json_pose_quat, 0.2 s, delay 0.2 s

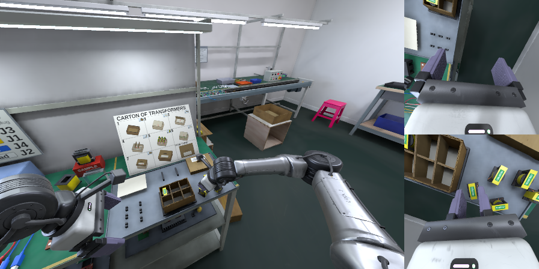R 495 -331 91, 49 8 -87, 17 -99 0, 26. L 485 -9 253, -4 -41 -91, -97 24 -6, 94. Base. Camera 224 -61 610, 61 -57 -55, -69 -73 0
{"right": {"position": [0.495, -0.331, 0.091], "rotation": [0.020, -0.964, -0.083, -0.254], "gripper": 0.026}, "left": {"position": [0.485, -0.009, 0.253], "rotation": [0.146, 0.597, -0.774, 0.154], "gripper": 0.094}, "base": [0.000, 0.000, 0.000]}

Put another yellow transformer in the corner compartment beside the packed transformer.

{"right": {"position": [0.499, -0.331, 0.083], "rotation": [0.025, -0.964, -0.088, -0.250]}}
